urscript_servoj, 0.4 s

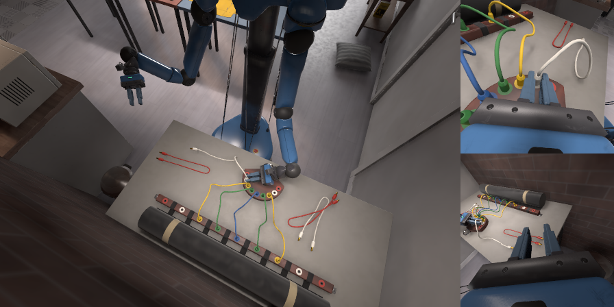R joints 45 17 122 66 -102 138, 511 -370 305, 74 52 -42, 57 -82 0, 27. L joints 28 10 82 65 -91 91, 539 234 50, 43 -80 -42, -88 -47 -1, 14. Torso joints 676. Base. Camera 887 313 1080, -38 -20 -90, -44 90 -1
servoj([0.7871, 0.2989, 2.1214, 1.1539, -1.7877, 2.4148]) # right
rq_move(181) # right
servoj([0.4958, 0.1685, 1.4355, 1.1368, -1.5887, 1.5908]) # left
rq_move(216) # left
set_torso([0.676])
set_base([0.000, 0.000, 0.0000])

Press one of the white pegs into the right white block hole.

servoj([0.7764, 0.3030, 2.1191, 1.1445, -1.7848, 2.4192]) # right
servoj([0.4932, 0.1676, 1.4105, 1.1151, -1.5725, 1.5755]) # left
rq_move(254) # left
set_torso([0.675])
set_base([0.000, 0.000, 0.0003])
